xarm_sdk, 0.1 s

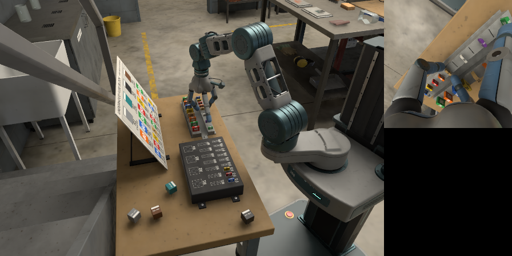R 268 -491 38, 0 0 -100, 96 -27 0, 26, tips 0 -23 158, 124 0 138, 0 22 157, -124 0 138. Base. Camera 760 437 745, -33 -71 -62, -89 46 -5
arm.set_servo_cartesian([268.0, -491.2, 37.7, 179.9, 0.0, 74.2])
arm.set_gripper_position(138)
arm.move_thumb(0.0, -22.5, 157.7)
arm.move_index(124.0, 0.0, 138.1)
arm.move_middle(0.0, 22.4, 157.3)
arm.move_ring(-124.0, 0.0, 138.1)
base.move(0.0, 0.0, 0.0)

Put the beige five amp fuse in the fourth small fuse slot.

arm.set_servo_cartesian([267.8, -491.1, 37.3, 179.9, 0.0, 74.2])
arm.set_gripper_position(129)
arm.move_thumb(0.0, -19.6, 157.7)
arm.move_index(123.5, 0.0, 138.3)
arm.move_middle(0.0, 20.5, 157.2)
arm.move_ring(-123.5, 0.0, 138.3)
